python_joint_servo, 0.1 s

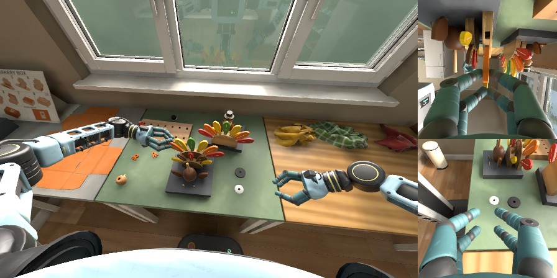R joints 76 95 -106 124 127 -49 1, 323 -230 134, 2 73 -69, 100 -1 2, 23, tips 19 -20 131, 19 20 131, -19 20 131, -19 -20 131. L joints 68 59 -97 71 -11 73 -24, 483 211 156, -3 -96 -27, 100 -2 -2, 6, tips 19 9 131, 19 -13 131, -19 -7 131, -19 6 131. Torso joints 690. Base. Camera 128 7 635, 62 6 -78, 9 -100 0
right.servo_j([1.334, 1.663, -1.847, 2.158, 2.216, -0.856, 0.023])
right.gripper.move(0.023)
right.move_thumb(0.019, -0.020, 0.131)
right.move_index(0.019, 0.020, 0.131)
right.move_middle(-0.019, 0.020, 0.131)
right.move_ring(-0.019, -0.020, 0.131)
left.servo_j([1.179, 1.027, -1.692, 1.232, -0.198, 1.268, -0.424])
left.gripper.move(0.006)
left.move_thumb(0.019, 0.009, 0.131)
left.move_index(0.019, -0.013, 0.131)
left.move_middle(-0.019, -0.007, 0.131)
left.move_ring(-0.019, 0.006, 0.131)
torso.move(0.690)
base.move(0.000, 0.000, 0.000)

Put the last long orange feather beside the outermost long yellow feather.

right.servo_j([1.334, 1.664, -1.847, 2.160, 2.216, -0.856, 0.023])
right.move_index(0.019, 0.021, 0.131)
right.move_middle(-0.019, 0.019, 0.131)
right.move_ring(-0.019, -0.019, 0.131)
left.servo_j([1.184, 1.037, -1.691, 1.236, -0.199, 1.275, -0.420])
left.gripper.move(0.016)
left.move_thumb(0.019, 0.016, 0.131)
left.move_index(0.019, -0.020, 0.131)
left.move_middle(-0.019, -0.015, 0.131)
left.move_ring(-0.019, 0.015, 0.131)
